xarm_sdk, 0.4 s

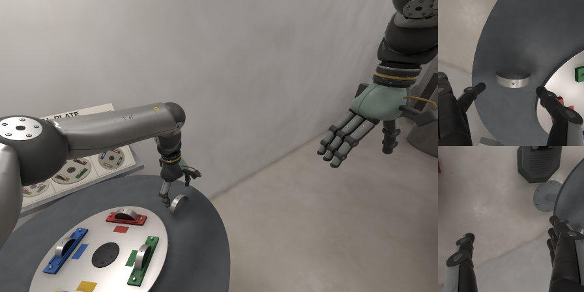R 432 -383 341, -1 0 -100, 0 100 0, 126, tips 0 -75 145, 23 74 147, 0 74 147, -23 74 147. L 646 40 70, 1 0 -100, -77 64 -1, 89, tips 0 54 145, 23 -103 129, 0 -53 147, -23 -103 129. Base. Camera 143 -18 583, 82 -15 -55, -18 -98 0
right.set_servo_cartesian([431.7, -383.1, 341.4, -179.9, -0.7, -180.0])
right.set_gripper_position(850)
right.move_thumb(0.0, -75.3, 145.1)
right.move_index(23.0, 73.6, 146.7)
right.move_middle(0.0, 73.6, 146.7)
right.move_ring(-23.0, 73.6, 146.7)
left.set_servo_cartesian([645.8, 40.4, 70.3, -179.5, 0.1, -129.8])
left.set_gripper_position(601)
left.move_thumb(0.0, 54.2, 144.9)
left.move_index(23.0, -102.7, 129.2)
left.move_middle(0.0, -52.7, 146.6)
left.move_ring(-23.0, -102.7, 129.2)
base.move(0.0, 0.0, 0.0)

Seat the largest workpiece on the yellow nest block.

right.set_servo_cartesian([432.1, -382.6, 341.4, -179.8, -0.7, -180.0])
left.set_servo_cartesian([641.3, 43.1, 23.4, -179.4, 0.3, -128.3])
left.set_gripper_position(605)
left.move_thumb(0.0, 54.5, 144.8)
left.move_index(23.0, -102.7, 129.4)
left.move_middle(0.0, -53.0, 146.6)
left.move_ring(-23.0, -102.7, 129.4)
base.move(0.0, 0.3, 0.0)
